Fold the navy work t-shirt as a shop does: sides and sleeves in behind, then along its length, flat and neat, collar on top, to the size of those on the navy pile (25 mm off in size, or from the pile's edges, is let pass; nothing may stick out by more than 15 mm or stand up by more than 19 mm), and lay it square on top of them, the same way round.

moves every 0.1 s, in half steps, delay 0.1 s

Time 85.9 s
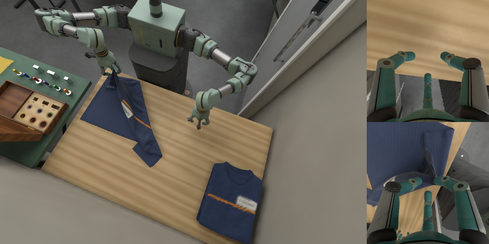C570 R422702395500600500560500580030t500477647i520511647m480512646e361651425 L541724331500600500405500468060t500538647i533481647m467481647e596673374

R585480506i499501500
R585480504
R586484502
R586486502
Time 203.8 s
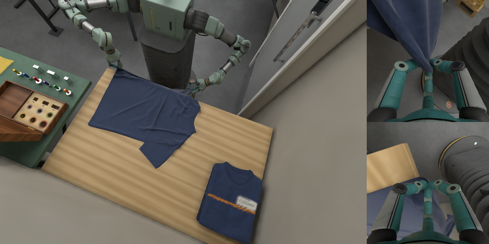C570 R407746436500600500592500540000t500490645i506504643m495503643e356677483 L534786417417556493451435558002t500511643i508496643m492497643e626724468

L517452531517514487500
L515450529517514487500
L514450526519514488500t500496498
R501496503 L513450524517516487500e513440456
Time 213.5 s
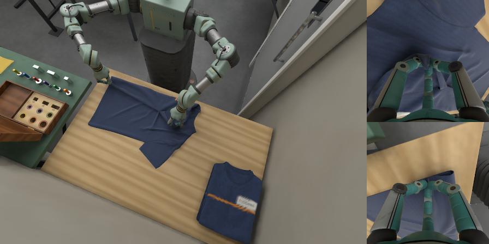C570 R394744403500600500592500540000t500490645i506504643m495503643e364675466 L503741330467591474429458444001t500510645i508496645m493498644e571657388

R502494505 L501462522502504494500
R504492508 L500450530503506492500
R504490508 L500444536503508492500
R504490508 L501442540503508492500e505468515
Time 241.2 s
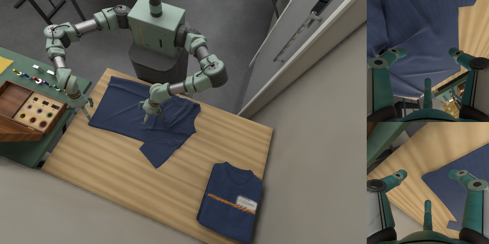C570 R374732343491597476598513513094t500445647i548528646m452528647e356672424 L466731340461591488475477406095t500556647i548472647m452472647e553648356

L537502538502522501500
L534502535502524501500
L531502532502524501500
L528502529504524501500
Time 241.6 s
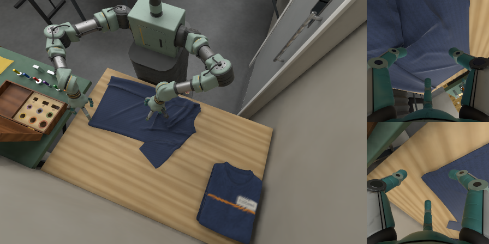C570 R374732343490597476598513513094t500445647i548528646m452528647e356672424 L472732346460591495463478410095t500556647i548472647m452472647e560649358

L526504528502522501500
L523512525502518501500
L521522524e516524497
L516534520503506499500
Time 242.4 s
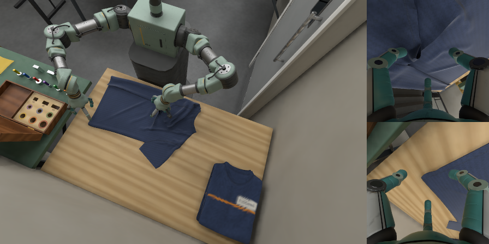C570 R374732343490597476598513513094t500445647i548528646m452528647e356672424 L478741352459591502452480415095t500556647i548472647m452472647e564654357

L494504504
L485500505
L476500509
L464498511
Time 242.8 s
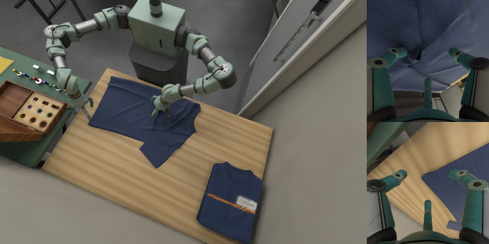C570 R374732343490597476598513513094t500445647i548528646m452528647e356672424 L475742353460591501452480414095t500556647i548472647m452472647e561653357

L456498512
L451498513
L448500516
L445500517
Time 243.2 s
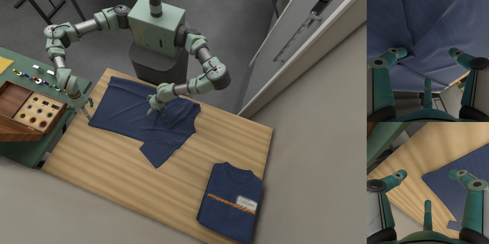C570 R374732343490597476598513513094t500445647i548528646m452528647e356672424 L467742355460592502452480414095t500556647i548472647m452472647e553652354

L443498516e445510483
L452496511e457522483
L464494506e476526485
L480480504e492514493
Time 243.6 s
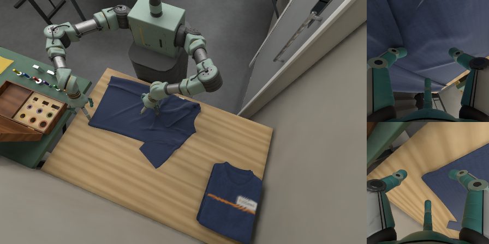C570 R374732343491597476598513513094t500445647i548528646m452528647e356672424 L460742356460592501452480415095t500556647i548472647m452472647e545654352

L489466500
L494448500
L496440499
L497442497
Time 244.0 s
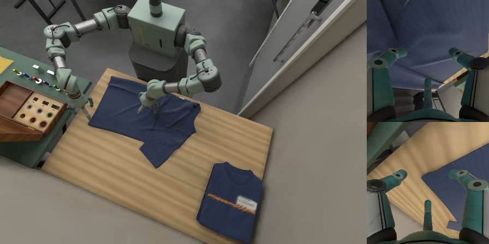C570 R374732343490597476598513513094t500445647i548528646m452528647e356672424 L458735356460591501452480414095t500556647i548472647m452472647e546651353

L498448495
L501456490
L507460486
L511462481
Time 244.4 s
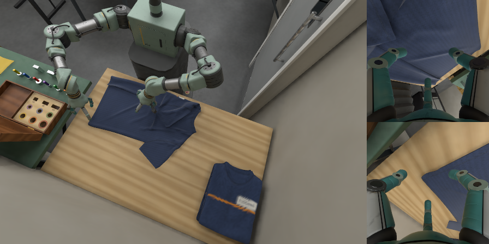C570 R374732343491597476598513513094t500445647i548528646m452528647e356672424 L458727354460591501452480414095t500556647i548472647m452472647e547647355

L516464478
L520466473
L526468469
L531470464
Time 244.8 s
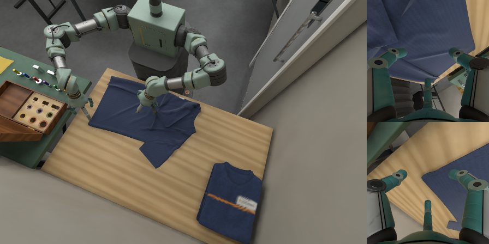C570 R374732343491597476598513513094t500445647i548528646m452528647e356672424 L461722350460591501452480414095t500556647i548472647m452472647e552646356

L535472459
L539476456e530512504
L539478456e531516502
L536482457
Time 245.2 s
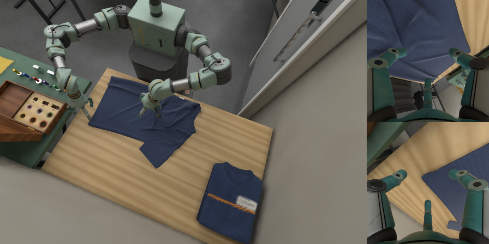C570 R374732343491597476598513513094t500445647i548528646m452528647e356672424 L467718342459591501452480414095t500556647i548472647m452472647e557647358

L531486464
L524490472
L519494483
hold
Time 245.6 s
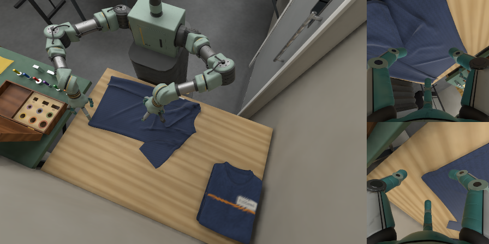C570 R374732343490597476598513513094t500445647i548528646m452528647e356672424 L471716337459591501452480415095t500556647i548472647m452472647e561648358

L505498498
hold
hold
hold
hold
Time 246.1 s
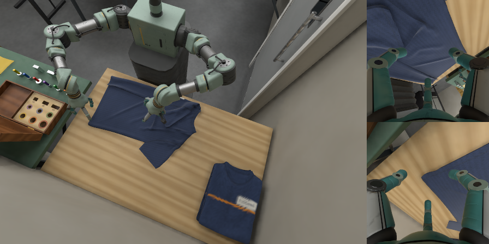C570 R374732343490597476598513513094t500445647i548528646m452528647e356672424 L472716336460591501452480414095t500556647i548472647m452472647e561648358

L501496503497500501500
L504494501497502501500
L508490501495504502500
L513488500494508506500e513498506
L515484499491512507500e519494511
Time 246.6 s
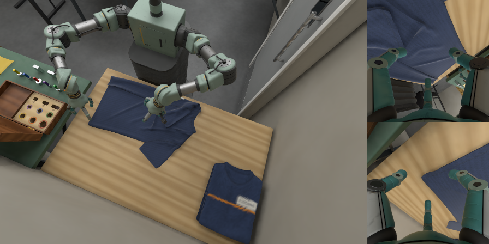C570 R374732343490597476598513513094t500445647i548528646m452528647e356672424 L473715336458591500451478416095t500556647i548472647m452472647e563648359

L520480498488514509500e526492516
L524476498485516512500e531492519
L528472499483518513500e540492525
L532468500480520516500e545492528
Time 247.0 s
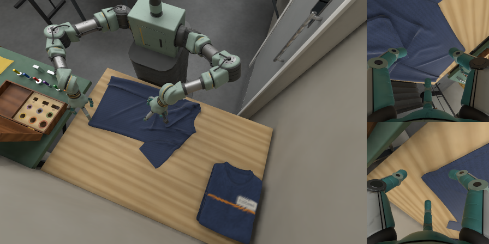C570 R374732343491597476598513513094t500445647i548528646m452528647e356672424 L476712335452588497445468423095t500556647i548472647m452472647e569646363

L534464501475522517500e552494533
L535462502472524520500e557498537
L537460504469526521500e560500542
L538458507466528524500e565504546
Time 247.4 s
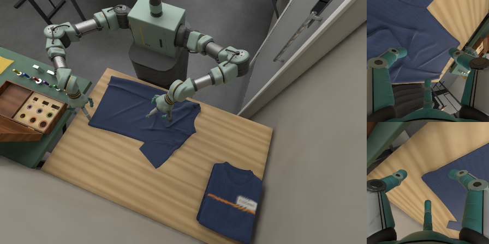C570 R374732343490597476598513513094t500445647i548528646m452528647e356672424 L481706335442581492440451437095t500556647i548472647m452472647e579645369

L537454511462530525500e568510549
L535452514457530527500e571518552
L534450518453528530500e572526555
L533448522450528533500e571536557
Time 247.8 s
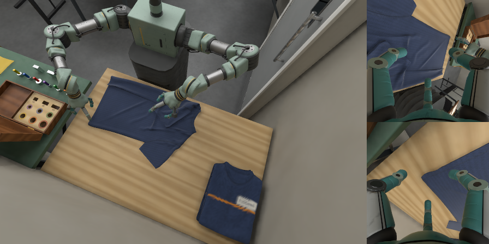C570 R374732343490597476598513513094t500445647i548528646m452528647e356672424 L487698336428568485441429462095t500556647i548472647m452472647e591647379

L532444524448524535500e571546558
L534444523450518535500e569558558
L541448516464506536500e566572555
L554458504492490535500e561584551
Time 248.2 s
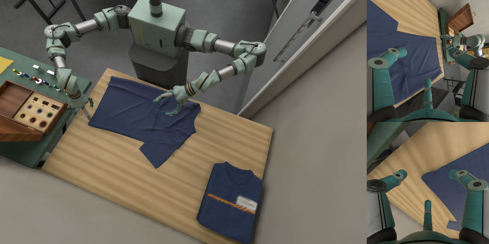C570 R374732343490597476598513513094t500445647i548528646m452528647e356672424 L493689339414546477455411490095t500556647i548472647m452472647e604656389

L570476488530476536500e553598544
L583494476568466536500
L584508472597462538500
L578518476614464538500
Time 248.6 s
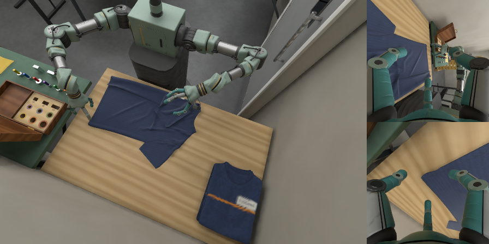C570 R374732343490597476598513513094t500445647i548528646m452528647e356672424 L505686335410535473478412459095t500556647i548472647m452472647e612674396

Re501502496 L567524485622468538500e507604505
L553528495627476538500e494606494
L537530504629484537500e483608483
L522530510632492535500e471604473
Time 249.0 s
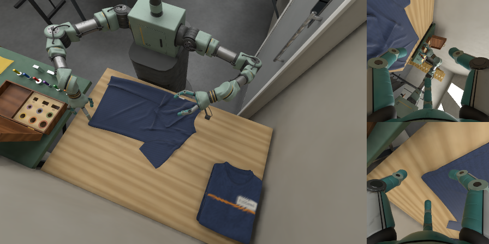C570 R374732343490597476598513513094t500445647i548528646m452528647e356672424 L515691333406531483504461408095t500556647i548472647m452472647e612693396

L506528513634500530500e459602460
L491524507629508526500e443600446
L479524488610512517500e429588431
L470530460580510509500e421570424
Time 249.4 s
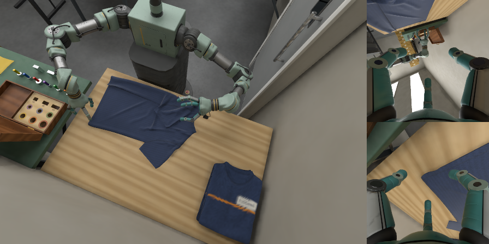C570 R374732343490597476598513513094t500445647i548528646m452528647e356672424 L515695334402520504503534406095t500556647i548472647m452472647e604710389

L466540429543504498500
L461548404513498492500
L459552393495494485500
L453552391486494480500
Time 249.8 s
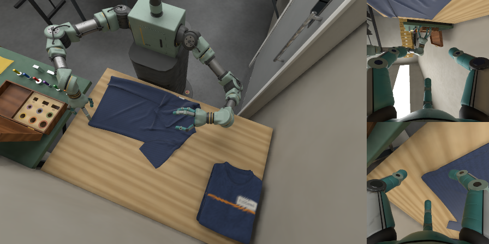C570 R374732343490597476598513513094t500445647i548528646m452528647e356672424 L508705317403522509504550413095t500556647i548472647m452472647e591715376

L451548396483494475500
L449542402483496471500
L451536409481498468500
L456526415480500466500
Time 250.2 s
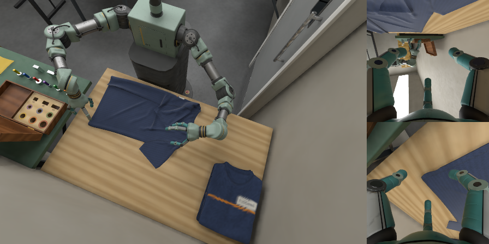C570 R374732343490597476598513513094t500445647i548528646m452528647e356672424 L501712302407536505511541410095t500556647i548472647m452472647e577711364

L462518421479500463500
L468506427480500461500
L477498433480500459500e428418452
L484488435478498459500
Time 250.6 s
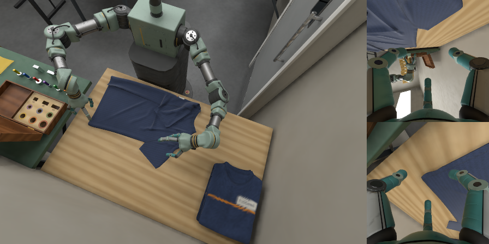C570 R374732343490597476598513513094t500445647i548528646m452528647e356672424 L495715287418557500518526405095t500556647i548472647m452472647e565700354

L491482440479498457500
L491480446478500454500
L483486458478504452500
L472498471477510450500
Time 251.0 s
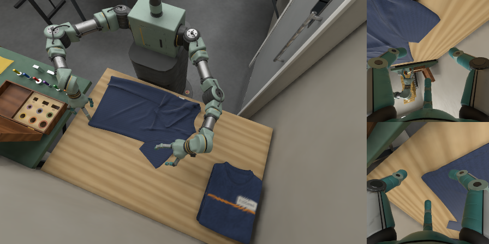C570 R374732343490597476598513513094t500445647i548528646m452528647e355672424 L494714278436576493522509403095t500556647i548472647m452472647e554686349

L460512482479514450500
L455520491479516450500e416454486
L453522496480516453500
L458520500482516455500
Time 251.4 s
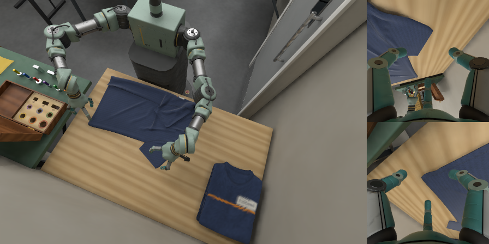C570 R374732343490597476598513513094t500445647i548528646m452528647e355672424 L488717275455589488514494401095t500556647i548472647m452472647e541678346

L462516499482516460500
L468512500483516462500
L473506499484514467500
L477502498485512469500
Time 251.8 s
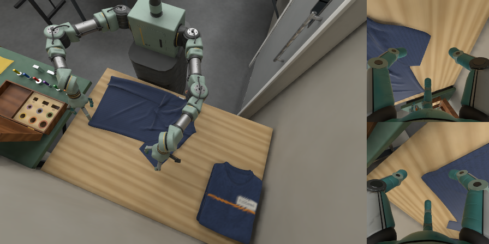C570 R374732343490597476598513513094t500445647i548528646m452528647e355672424 L482720274475595483502483402095t500556647i548472647m452472647e532675346

L482498498486510474500
L486496497487510476500
L490496499489508482500e459488503
L492494499493506485500e462486506
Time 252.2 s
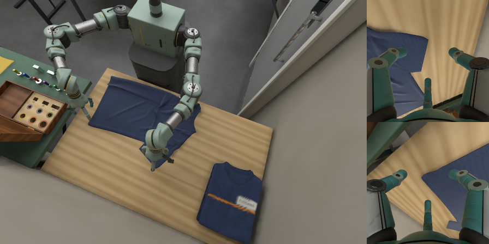C570 R374732343490597476598513513094t500445647i548528646m452528647e355672424 L480720273487596477493476403095t500556647i548472647m452472647e525673346

L493494502493504489500
L497494503
L499498504497502497500
hold
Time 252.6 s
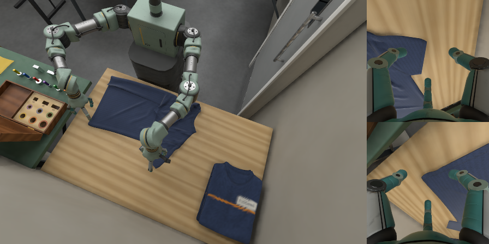C570 R374732343491597476598513513094t500445647i548528646m452528647e355672424 L479720273492596474490473404095t500556647i548472647m452472647e524671347

hold
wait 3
L504498508
hold
hold
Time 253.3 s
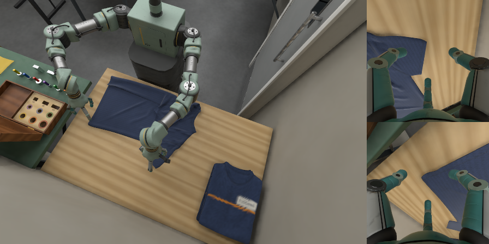C570 R374732343491597476598513513094t500445647i548528646m452528647e355672424 L479720273492596474490473404095t500556647i548472647m452472647e524671347

hold
hold
R502498501500498500500t500501500i499500500m501500500 L501500503t500498500i498502500m502501500
R501498496502496501500t500505500i496498500m503498500 L501506503t500494500i493504500m507504500
R501498490504494499500t500504500m504498500 L503516499t500495500i496503500m504502500
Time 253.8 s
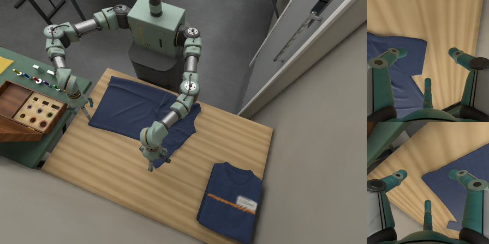C570 R374732343491597476598513514093t500446647i547527646m453527647e356672424 L479720273492596474490473404091t500554647i546473647m454473647e524671347

R501500485507492498500t500507500i492495500m508495500 L503526497t500497500i497502500m503502500
R503504480509488499500i496497500m504497500 L505536493t500493499i492505499m508505499
R503508478511486500500t500508500i496497500m504497500 L505542493t500493500i493504500m506504500
R503512478511484498500t500505500i496497500m504497500 L505546493497500501500t500499500i498501500m502501500
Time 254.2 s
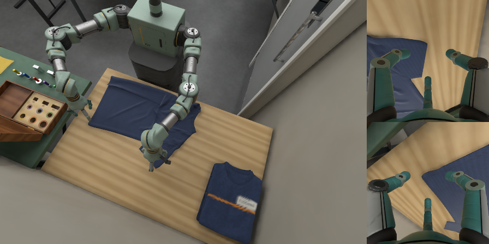C570 R374734340493598481597511522077t500454647i541523646m459523647e359672420 L479727271492596474490473404073t500545646i538478646m462478646e523675346

R503516480511484498500t500508500i492496500m508496500 L505546493t500495500i494503500m506503500
R502520482511484498500t500505500i495497500m509495500 L506546496t500493500i496502500m504502500
R502522482511484500500t500508500i493496500 L504546495t500488500i492504500m508504500
R501524484511484500500t500505500m505497500 L501546496498500499500t500488500i490506500m510506500
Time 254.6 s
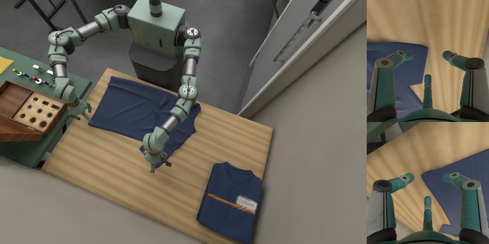C570 R374737336496599487595508530062t500461647i535520647m467519647e364673414 L480734269491596473490472404063t500539647i534480646m466480647e523680346

R501528485511484500500t500508500i493496500m505497500 L501546496t500499500i497502500m503502500
R502532488511486500500i494497500m505497500 L503546497t500495499i492505498m508505498
R502534488509490499500t500505500m505497500 L503546499t500495500i496502500m504502500
R503536492504494499500t500505500i496498500m505497500 L502544501t500495500
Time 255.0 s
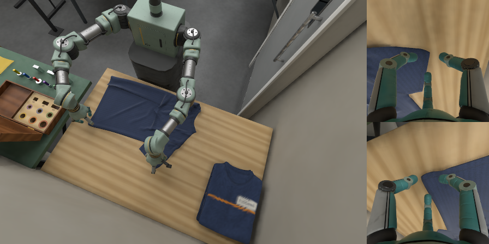C570 R374742334497600493592505538048t500469647i528516647m472516647e369676409 L480743268492596472490472405046t500532646i526485646m474485646e520684346

R502540494t500505500i496497500m505497500 L499538502t500496500i498501501m503501501
R501534498t500504500i496497500 L501528503t500499500i500500501m501500500
R501524498i498499499m503499499 L501516504t500496499i495503498m505503498
Rt500506498i493496497m507496497 Lt500497500i498502500m502502500
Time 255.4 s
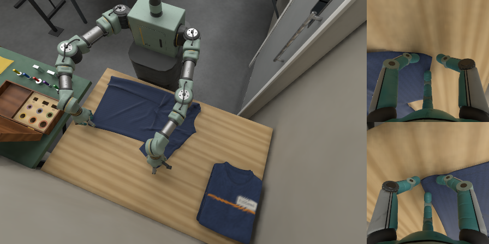C570 R374749333498600494592505540037t500474647i524514646m477513646e371680407 L480748267492596472490472405038t500527646i523487646m477486646e518688347

R501502503t500501500i498499500m501500500 L502502507t500498499i496502499m503502499
Lt500495499i492504498m507505498
Rt500500501i500500502m500500502 Lt500499500i499500500m501500500
Rt500502499i499500500m502498499 L501500504t500497499i496502499m504502499
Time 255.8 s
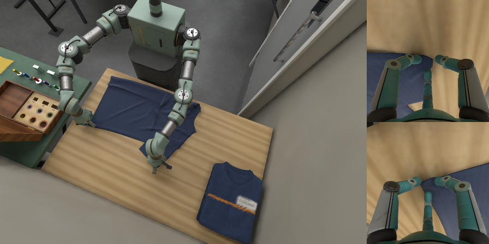C570 R374749333497600494592505540033t500475647i521512646m479513647e371680407 L480749267492596472490472405028t500524645i518489645m481490645e518688347

R501500503t500507498i493496498m508495497 Lt500502501i503499501m497498501
Rt500511496i488493495m513492494 Lt500498499i497502499m503502499
Ri488493495m512493495 Lt500500502i502499502m499499502
Rt500507498 Lt500499500i499500500m501501500
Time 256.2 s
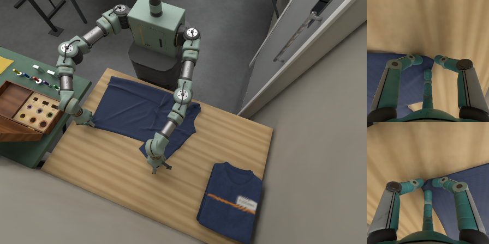C570 R374750333497600494592505540008t500486643i510506642m491505642e371681407 L480749267492596472490472405028t500523646i518490645m481489646e517688347

Rt500501500i499499500m501499500 Lt500495499i494503498m506504498
Rt500499502i503502503m497502503 Lt500499500i500500501m501501500
Rt500498502 Lt500498501i500500502m500500501
Ri503502502 Lt500500501i501499501m500500501
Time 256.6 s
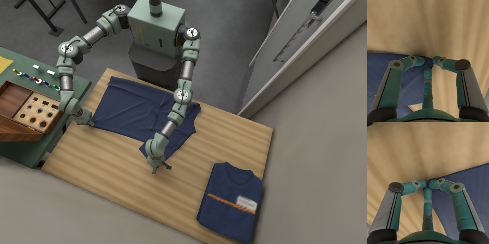C570 R374750332497600494592505540011t500486644i512507644m489506643e371681407 L480749267492596472490472405023t500521646i516491645m484491645e517688347

Rt500499501i502501501m498501501 Li502499502m499499502
Ri502501501m498501501 Lt500497499i498501499m503502499
Ri500500501m500500501 L502500507t500497500i500500501m501501500
Rt500504498i496498498m504498498 Lt500498500i499501500m502501499
R501500503t500508496i491495495m510494495 Lt500495498i495503498m507503497
